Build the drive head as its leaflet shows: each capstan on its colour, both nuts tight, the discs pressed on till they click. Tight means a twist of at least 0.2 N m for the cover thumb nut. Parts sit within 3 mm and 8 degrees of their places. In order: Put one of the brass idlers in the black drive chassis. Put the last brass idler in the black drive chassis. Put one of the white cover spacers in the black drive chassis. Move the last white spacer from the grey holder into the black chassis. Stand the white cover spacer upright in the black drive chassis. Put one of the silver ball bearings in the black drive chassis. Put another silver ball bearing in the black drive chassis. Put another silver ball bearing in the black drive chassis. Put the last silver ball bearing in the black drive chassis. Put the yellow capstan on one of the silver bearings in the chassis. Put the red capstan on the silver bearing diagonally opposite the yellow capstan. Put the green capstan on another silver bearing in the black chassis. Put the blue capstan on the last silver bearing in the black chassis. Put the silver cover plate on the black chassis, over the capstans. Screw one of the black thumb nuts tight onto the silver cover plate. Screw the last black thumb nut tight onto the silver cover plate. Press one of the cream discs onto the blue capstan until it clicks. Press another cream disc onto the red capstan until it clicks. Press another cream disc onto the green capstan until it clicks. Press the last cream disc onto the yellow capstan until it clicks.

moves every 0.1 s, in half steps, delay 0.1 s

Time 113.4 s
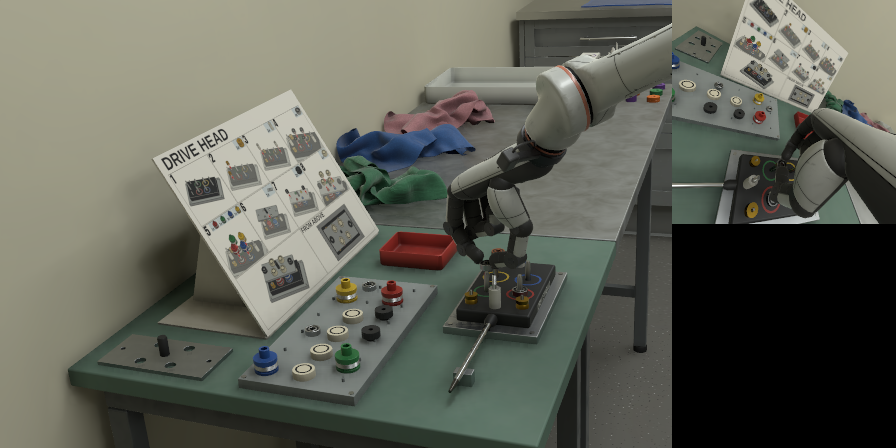C520 R542631547500600500436500577005t524547655i525582657m509564589r486561580l469560572e626529448

hold
hold
hold
R499500498
R499504498
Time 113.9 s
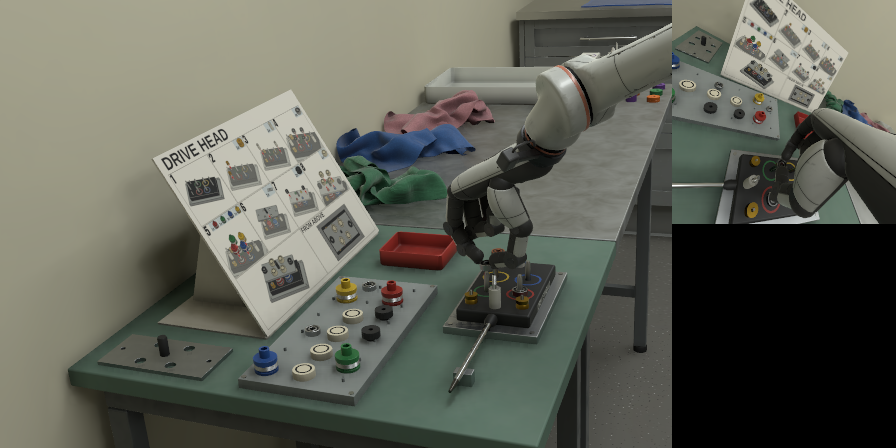C520 R542631547500600500436500577005t524547655i525582657m509563590r486561580l469560572e626529448

R500508500501500502500
R500510500
R500510500
R500512500
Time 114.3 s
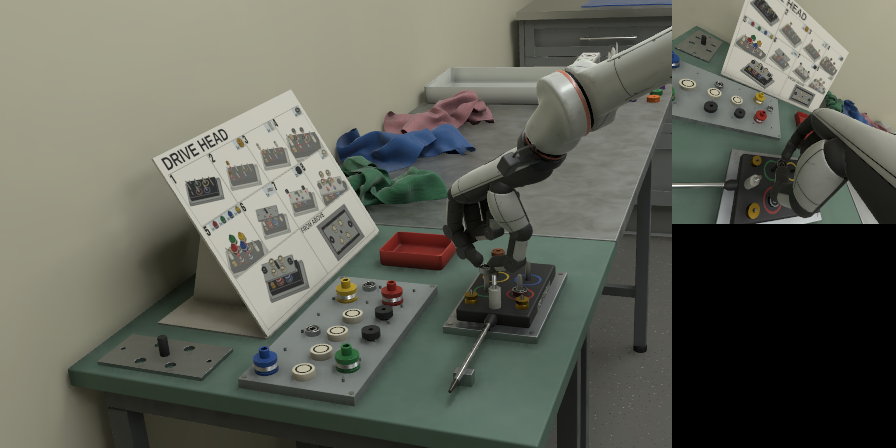C520 R542633547499600500436499577005t524547655i525582657m509563590r486561580l469560572e626529448

R500512500
R500510500
R502510499
R502510499
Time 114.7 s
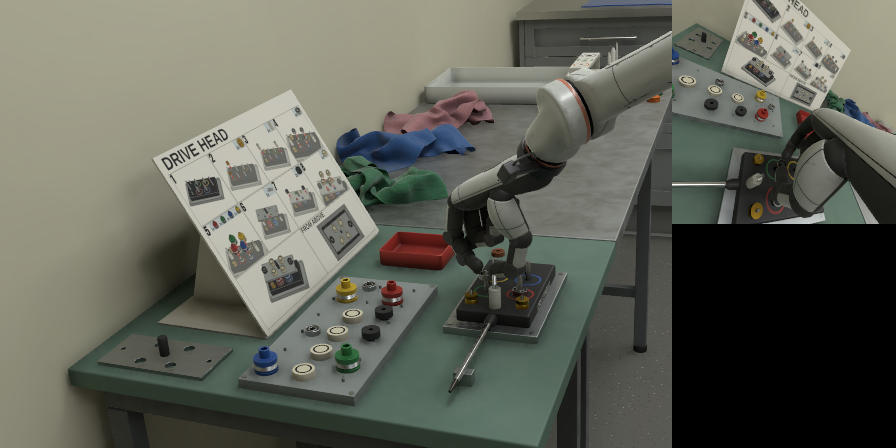C520 R542636547499600500436499577005t524547655i525582657m509563590r486561580l469560572e625529449

R500512500
R500512500
R501510497
R501510497
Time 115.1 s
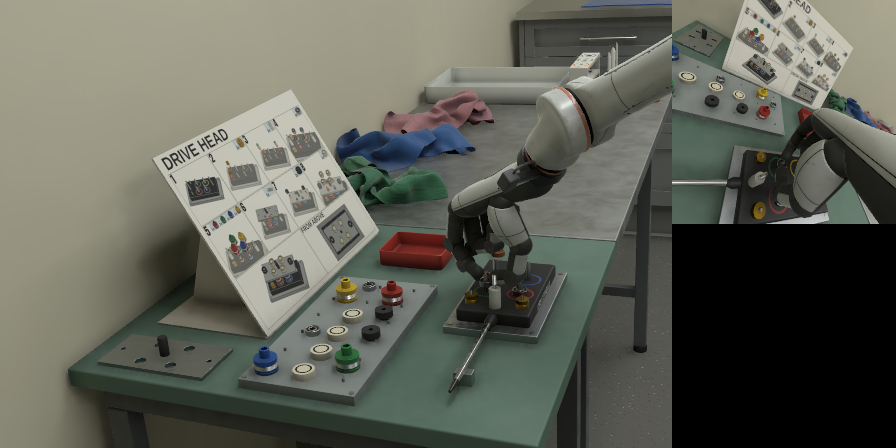C520 R542638547499600500436499577005t524547655i525583657m509563590r486561580l469560572e624529450

R500510500
R500508500t500505498i501494497
R500504500t500506498m500500499r500500499
hold
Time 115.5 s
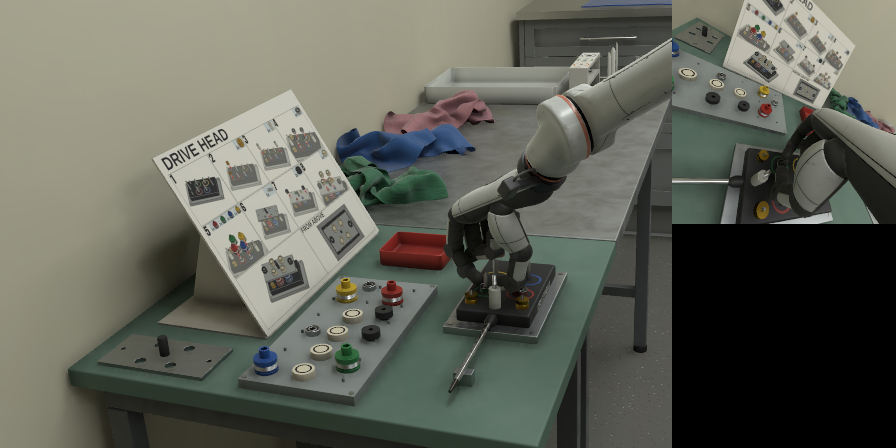C520 R542640547499600500436499577005t524547655i525583657m509563590r486561580l469560572e623529451

Rt500505498m500501499r499501499
Ri501495498
Rm500500501
hold
R500502500l501499501
Rr500500501
Ri501495497
Rt500506498i501494497r500500499
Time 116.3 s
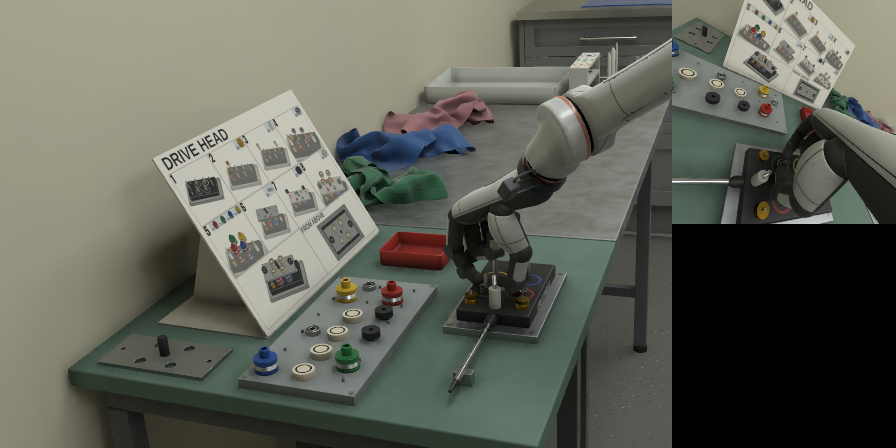C520 R542641547499600500436499577005t524547655i526583657m509564590r485561581l469559573e623529451

Rt500507497i501493496m500500499l500501499
Ri501493497
Rt501503499i501497499r500501500l501500500
R500498500t500499500i500501500m500500501r500500501l501499501
Rm500500501
Rt500498500i500502500
R500490500t500495500i499507500m500499505r500499502l500499502
R500480500t500494500i499509500m500499508r500500505l501496504
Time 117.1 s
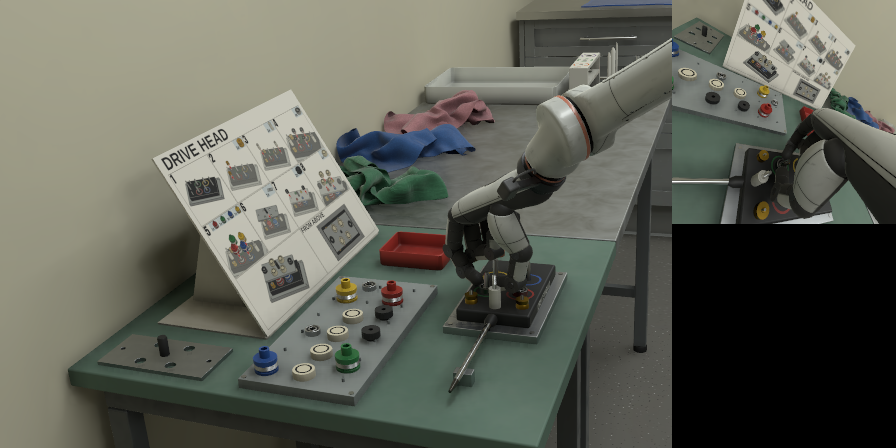C520 R542640547499600500436499577007t524545655i526584657m509564590r486561581l469559573e623529451

R492466503500498500500t500496500m500500508r500498508l501498507
R484456508500494500500m499500508r500499506
R464456518500486500500m499499507l501500504
R442464527499478498500r500500503l501500502
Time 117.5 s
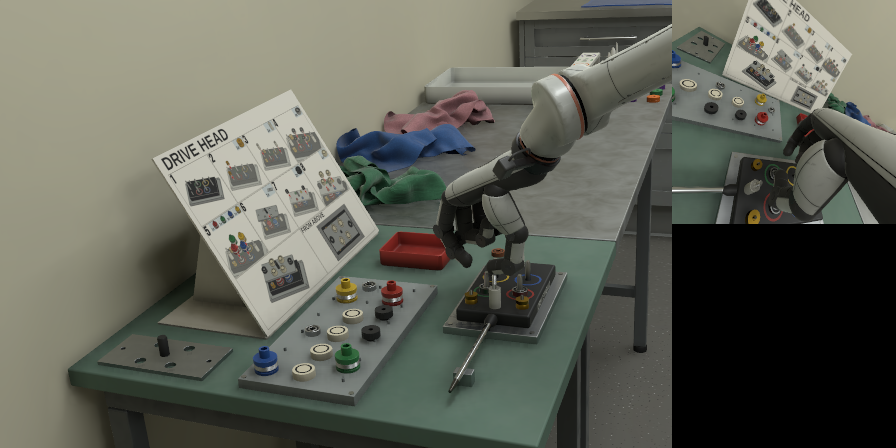C520 R539633548499600501434499575016t524540655i525593657m509562601r486559589l469556580e624529450

R420482538499472498500r500500503l501500502
R410500545500468500500m500500502l500500503
R405514548499466503500r500499502
R404520546499466503500
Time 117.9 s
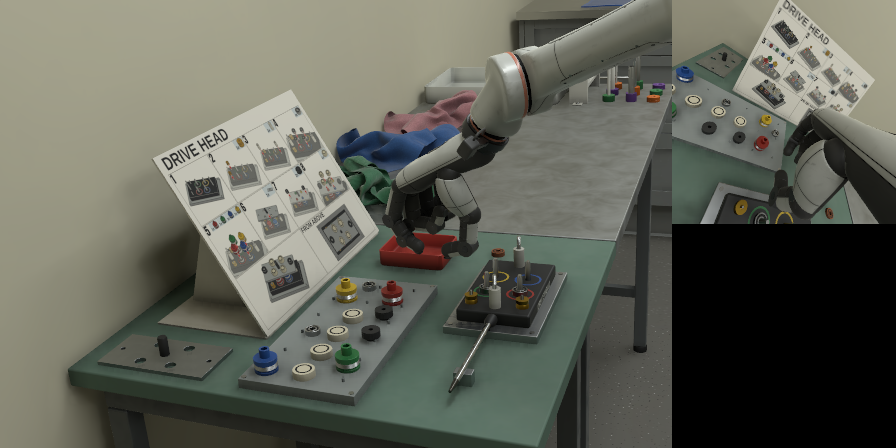C520 R522630556501600500419501558015t524540655i525593657m508561605r486559592l470556583e614530463

R412524541499470503500r500499501l501500501
R422524537500472504500r500499501
R443520529500480504500
R466514517502488503500
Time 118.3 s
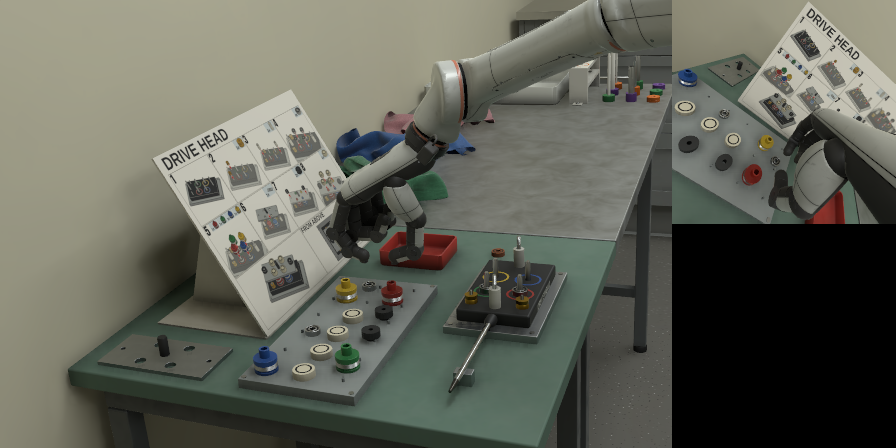C520 R503635565502600499408502538015t524541655i525593657m509561606r486557593l470555585e599536481

R484506508502494503500
hold
R502498499
hold
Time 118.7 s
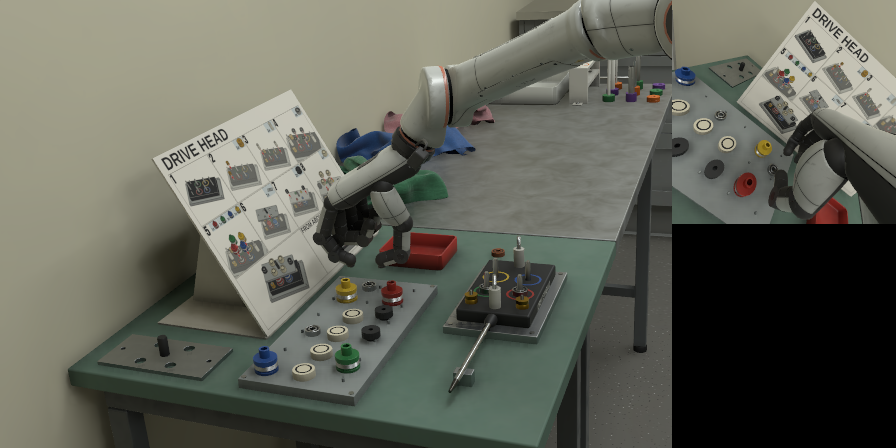C520 R500637567501600500406501534015t524541655i525593657m509561606r486557594l470555585e595539486

hold
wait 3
R502496499
hold
hold
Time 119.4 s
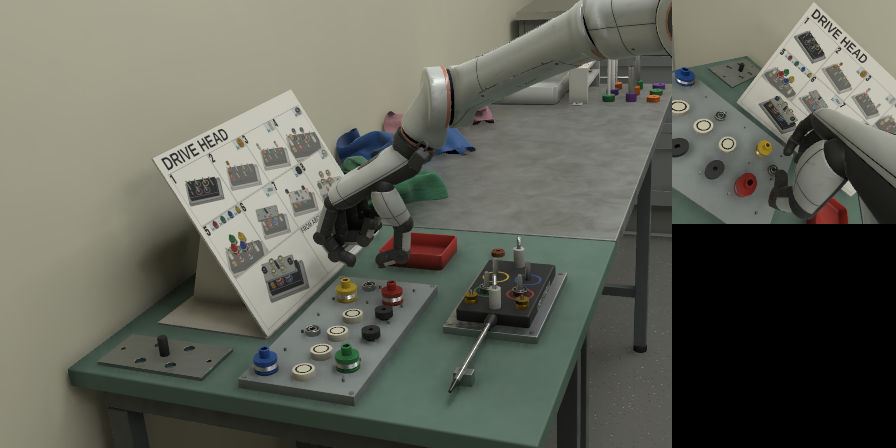C520 R500637567500600500406500535015t524541655i525593657m509561606r486557594l470555585e595539485

hold
R503510498
R503524498
R502532499
